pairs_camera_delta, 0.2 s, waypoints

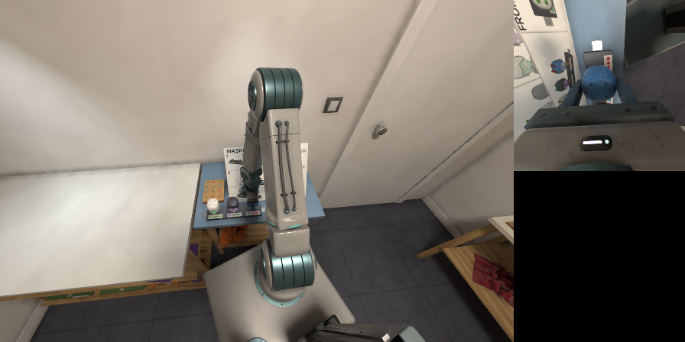R -22 148 832, 0 66 75, 9 75 -66, 61. Camera 816, 0 -66 -75

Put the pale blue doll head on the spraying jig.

position x=+0 y=+0 z=+0 grip=+14
